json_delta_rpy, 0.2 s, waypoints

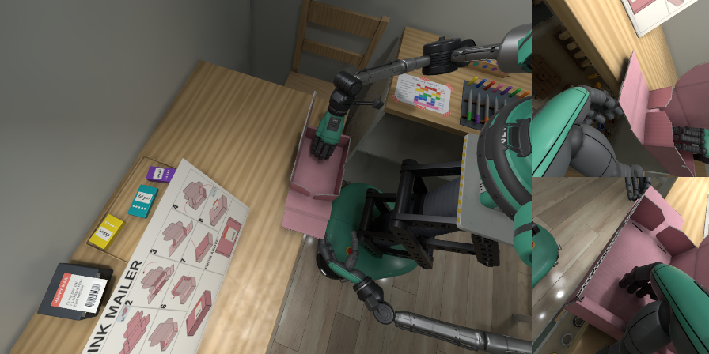R 410 -65 825, 3 -15 -99, -8 98 -16, 86, tips 15 -4 124, 21 97 125, 4 98 125, -12 98 121, -27 98 106. L 293 225 823, 31 -95 4, -85 -26 47, 72, tips 15 -5 124, 21 -90 125, 4 -93 125, -12 -94 122, -28 -95 107. Base. Camera 472 417 1570, 11 -36 -93, -93 -36 2

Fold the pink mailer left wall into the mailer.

{"right": {"position": {"x": -0.5, "y": -1.6, "z": -12.2}, "rotation": {"roll": -2.4, "pitch": 0.7, "yaw": -0.3}, "grip": 0.99, "thumb": {"thumb_x": 0.1, "thumb_y": -0.6, "thumb_z": -0.1}, "index": {"index_x": 0.1, "index_y": 0.7, "index_z": 0.0}, "middle": {"middle_x": -3.1, "middle_y": 16.0, "middle_z": -0.1}, "ring": {"ring_x": -0.1, "ring_y": -0.5, "ring_z": 0.0}, "little": {"little_x": 0.1, "little_y": -0.1, "little_z": 0.1}}, "left": {"position": {"x": 1.2, "y": 0.7, "z": 11.9}, "rotation": {"roll": 10.4, "pitch": -10.1, "yaw": -9.0}, "grip": 0.68, "thumb": {"thumb_x": 0.0, "thumb_y": -3.0, "thumb_z": 0.0}, "index": {"index_x": 0.1, "index_y": 1.8, "index_z": 0.1}, "middle": {"middle_x": 0.0, "middle_y": 2.0, "middle_z": 0.0}, "ring": {"ring_x": 0.0, "ring_y": 8.4, "ring_z": 0.0}, "little": {"little_x": 0.5, "little_y": 5.4, "little_z": 1.9}}}
